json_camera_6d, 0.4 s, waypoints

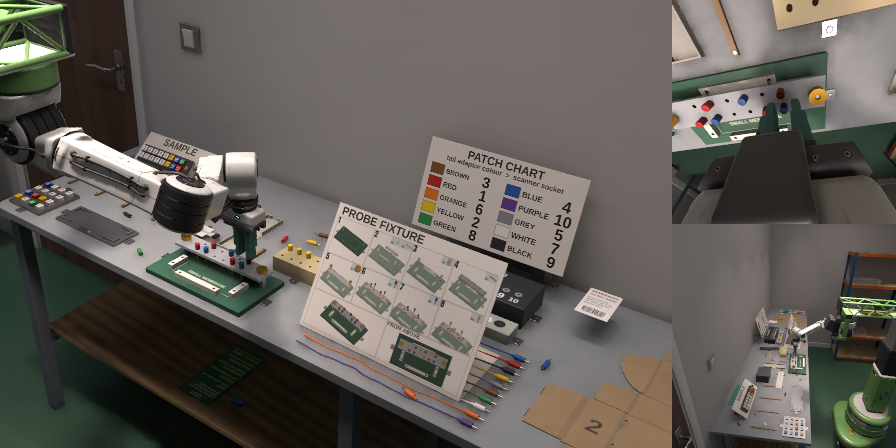R -222 67 1881, -2 87 49, 81 30 -50, 21. Base. Camera 1079, 3 -87 -49
{"arm": {"position": [-0.222, 0.067, 1.881], "rotation": [0.584, -0.388, 0.713, 0.811, 0.303, -0.500], "gripper": 0.021}, "base": [0.000, 0.000, 0.000]}

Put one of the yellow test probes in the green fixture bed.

{"arm": {"position": [-0.126, 0.024, 1.960], "rotation": [0.585, -0.385, 0.714, 0.811, 0.303, -0.501], "gripper": 0.021}, "base": [0.000, 0.000, 0.000]}
